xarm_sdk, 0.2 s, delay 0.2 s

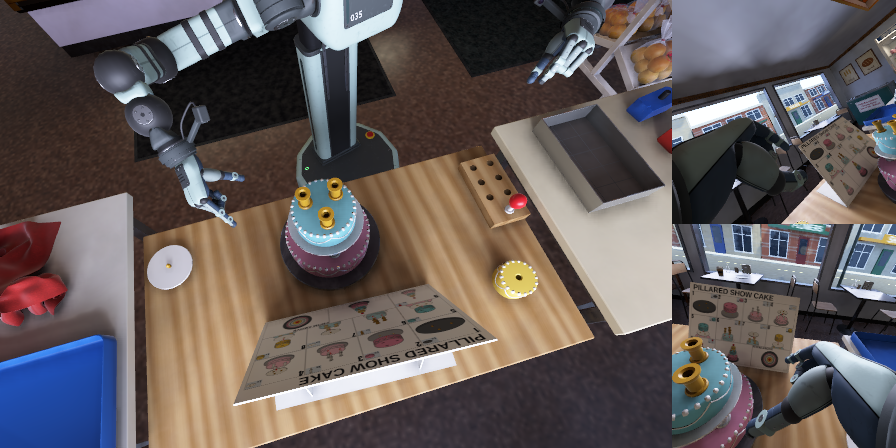R 414 -500 269, 32 55 -77, 81 -58 -8, 60, tips 13 -11 103, 12 87 105, 5 36 62, -8 34 56. L 548 92 362, 13 -75 -64, -60 46 -66, 21, tips 13 -16 104, 13 -62 105, 5 -37 62, -8 -34 55. Base. Camera 775 -457 799, -37 17 -91, 52 85 -5
right.set_servo_cartesian([413.8, -500.3, 268.8, -174.1, -39.2, 50.8])
right.set_gripper_position(629)
right.move_thumb(12.5, -10.7, 102.9)
right.move_index(12.4, 86.7, 104.5)
right.move_middle(5.2, 36.2, 62.3)
right.move_ring(-8.4, 34.1, 55.6)
left.set_servo_cartesian([548.4, 92.4, 362.3, -134.3, -22.9, -149.1])
left.set_gripper_position(217)
left.move_thumb(12.6, -16.4, 104.4)
left.move_index(12.7, -62.5, 105.4)
left.move_middle(4.9, -36.7, 61.9)
left.move_ring(-8.1, -33.8, 55.4)
base.move(0.0, 0.0, 0.0)

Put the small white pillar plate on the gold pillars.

right.set_servo_cartesian([402.3, -532.0, 241.0, -173.4, -34.3, 45.7])
right.set_gripper_position(477)
right.move_thumb(12.6, 1.4, 99.7)
right.move_index(12.4, 79.1, 102.6)
right.move_middle(5.2, 36.2, 62.4)
right.move_ring(-8.4, 34.1, 55.8)
left.set_servo_cartesian([548.2, 92.5, 362.3, -134.3, -22.9, -149.2])
left.set_gripper_position(220)
left.move_thumb(12.8, -16.2, 104.5)
left.move_index(12.6, -61.7, 105.3)
left.move_middle(4.8, -36.7, 62.0)
left.move_ring(-8.1, -33.8, 55.5)
